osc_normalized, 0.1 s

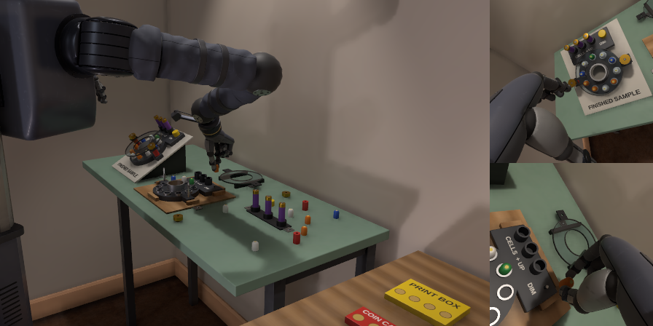R 566 -124 99, 0 0 -100, 99 17 0, 2, tips 15 35 124, 16 61 125, 7 44 64, -9 41 57, -22 41 51. L 461 315 273, 1 0 -100, -99 17 -1, 96, tips 15 12 123, 21 -106 124, 4 -106 125, -13 -107 122, -28 -104 102. Base. Camera -576 -920 526, 82 49 -29, 52 -86 1

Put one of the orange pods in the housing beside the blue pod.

[-0.054, 0.127, 0.008, 0.000, 0.000, 0.000, 1.00, 0.000, 0.000, 0.000, 0.000, 0.000, 0.000, 0.000, 0.007, -0.003, -0.006, 0.011, -0.004, -0.002, 0.006, 0.002, 0.000, 0.000, 0.000, 0.000, 0.000, 0.000, -1.00, 0.000, 0.000, 0.000, 0.000, 0.000, 0.000, 0.000, 0.000, 0.000, 0.000, 0.000, 0.000, 0.000, 0.000, 0.000, 0.000, 0.000, 0.000]
